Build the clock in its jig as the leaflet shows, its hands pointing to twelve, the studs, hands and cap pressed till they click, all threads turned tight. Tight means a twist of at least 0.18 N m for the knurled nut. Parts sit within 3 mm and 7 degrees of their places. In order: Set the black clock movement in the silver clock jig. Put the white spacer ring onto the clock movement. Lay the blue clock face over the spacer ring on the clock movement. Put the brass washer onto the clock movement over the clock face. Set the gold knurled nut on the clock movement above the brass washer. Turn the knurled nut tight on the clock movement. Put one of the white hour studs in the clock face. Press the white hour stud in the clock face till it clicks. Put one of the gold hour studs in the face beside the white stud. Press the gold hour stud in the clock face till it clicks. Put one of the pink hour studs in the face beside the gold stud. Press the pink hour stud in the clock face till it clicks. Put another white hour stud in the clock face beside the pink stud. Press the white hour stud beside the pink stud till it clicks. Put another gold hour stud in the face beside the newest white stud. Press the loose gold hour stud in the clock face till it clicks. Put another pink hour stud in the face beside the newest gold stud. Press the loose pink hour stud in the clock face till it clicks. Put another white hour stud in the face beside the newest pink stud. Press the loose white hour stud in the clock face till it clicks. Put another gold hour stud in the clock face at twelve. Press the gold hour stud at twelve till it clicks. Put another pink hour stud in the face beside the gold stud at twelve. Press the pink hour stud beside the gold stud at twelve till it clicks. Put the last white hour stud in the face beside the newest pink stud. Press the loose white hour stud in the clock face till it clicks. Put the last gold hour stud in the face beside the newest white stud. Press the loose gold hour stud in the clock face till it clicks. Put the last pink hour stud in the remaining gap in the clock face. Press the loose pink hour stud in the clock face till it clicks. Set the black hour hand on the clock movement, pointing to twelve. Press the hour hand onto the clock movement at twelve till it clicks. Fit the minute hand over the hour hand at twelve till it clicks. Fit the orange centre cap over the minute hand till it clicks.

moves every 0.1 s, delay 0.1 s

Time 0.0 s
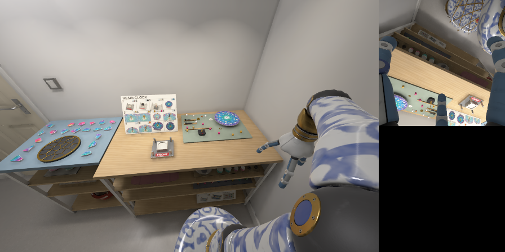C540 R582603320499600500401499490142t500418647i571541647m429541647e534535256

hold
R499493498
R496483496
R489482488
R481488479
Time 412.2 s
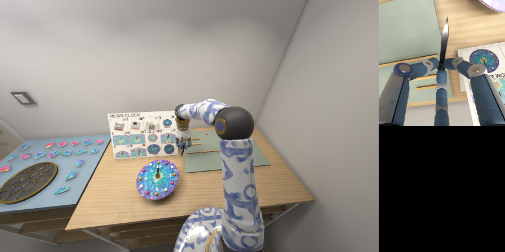C540 R490647381500600500423500563011t500486647i511506646m488507647e528553317

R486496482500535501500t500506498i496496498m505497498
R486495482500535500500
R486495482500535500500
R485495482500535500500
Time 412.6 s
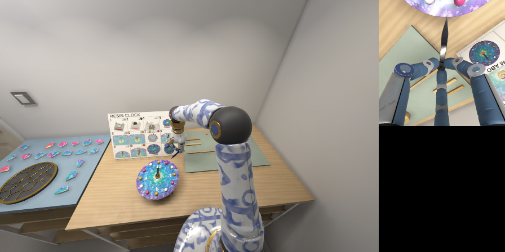C540 R484645373500600500464500593011t500486647i511506647m488507647e523549311

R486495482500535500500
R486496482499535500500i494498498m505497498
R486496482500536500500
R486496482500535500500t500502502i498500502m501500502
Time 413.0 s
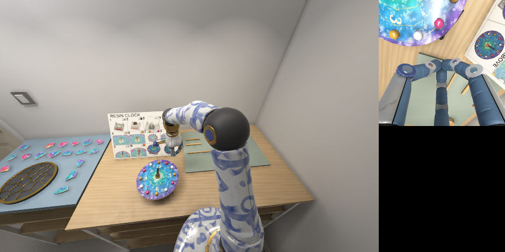C540 R478643365500600500515500599001t500491645i507503645m492504645e519546305

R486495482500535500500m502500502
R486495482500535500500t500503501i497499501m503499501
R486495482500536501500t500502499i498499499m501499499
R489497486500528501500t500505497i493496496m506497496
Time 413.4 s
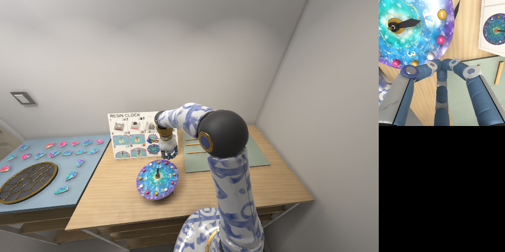C540 R472641358500600500563500578000t500492648i507504648m493504648e516544299

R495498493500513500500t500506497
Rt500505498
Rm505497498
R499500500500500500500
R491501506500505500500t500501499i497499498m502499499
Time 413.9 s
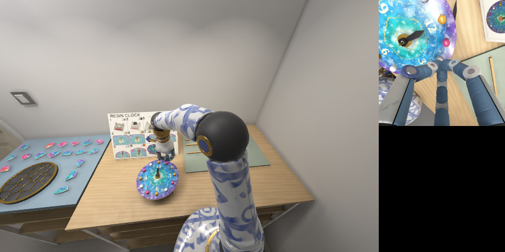C540 R470641355500600500576500565000t500493647i506503647m493504647e514543297

R480501514500511500500t500493499i506503499m494503499
R473502519500515500500t500486500i512507500m488507500
R472502520500516500500t500486500i513507500m488507500
R473502519500515501500
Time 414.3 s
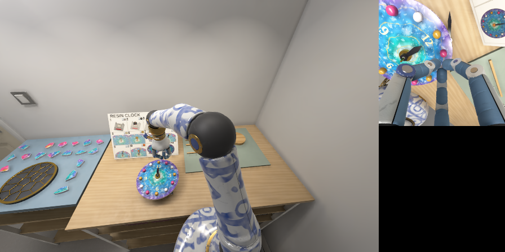C540 R462641360500600500584500554010t500486646i510506646m489506646e509547302

R473502519501515501500i505503500
R482502513501510500500
R493501505
R499499500
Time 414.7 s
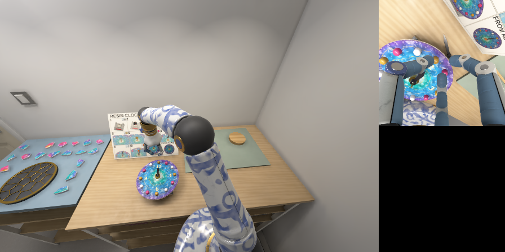C540 R452642367501600500593500536029t500477647i520511647m481511646e502554308

R500499499500500501500
hold
Rt500502500i498499500m501499500
R499503504496496498500t500505500i495498500m504498500
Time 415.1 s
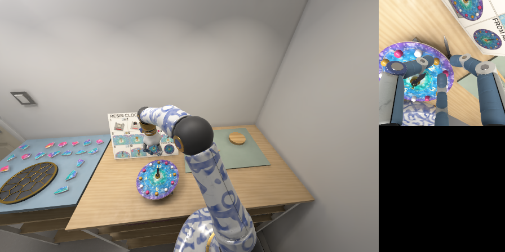C540 R452642367500600500593500536030t500477647i520511647m480511647e501554308

R497506509491492496500t500505500
R496508512488489496500t500505500i495497500m504498500
R497508512487489497500t500505500i496497500m504497500
R497508511487489497500t500505500i496497500m504497500
